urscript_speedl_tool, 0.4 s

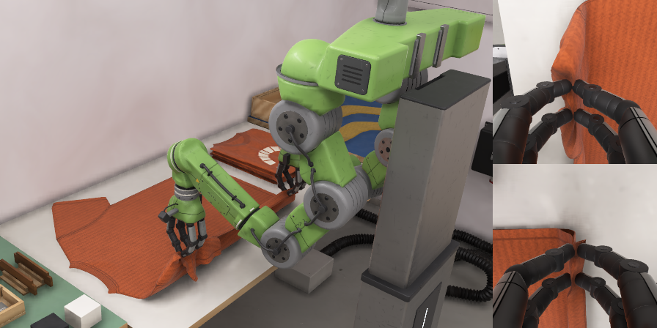R 197 907 1681, 1 100 0, 79 0 -62, 0, tips 19 -6 146, 18 10 146, -18 7 147, -18 -10 147. L -100 868 1269, 0 100 -1, -78 0 62, 0, tips 18 4 147, 18 -11 147, -18 -9 147, -18 6 147. Base. Camera 1776, 3 44 90, 100 -6 0

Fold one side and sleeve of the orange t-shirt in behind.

speedl(in_tool([0.000, -0.053, -0.016, -0.03, -0.01, 0.00]), a=5) # right
rq_move(255) # right
set_thumb([0.000, 0.000, 0.000]) # right
set_index([0.000, 0.000, 0.000]) # right
set_middle([0.000, 0.000, 0.000]) # right
set_ring([0.000, 0.000, 0.000]) # right
speedl(in_tool([0.000, 0.094, -0.022, 0.02, 0.00, 0.00]), a=5) # left
rq_move(255) # left
set_thumb([0.000, 0.000, 0.000]) # left
set_index([0.000, 0.000, 0.000]) # left
set_middle([0.000, 0.000, 0.000]) # left
set_ring([0.000, 0.000, 0.000]) # left
set_base([0.000, 0.000, 0.000])
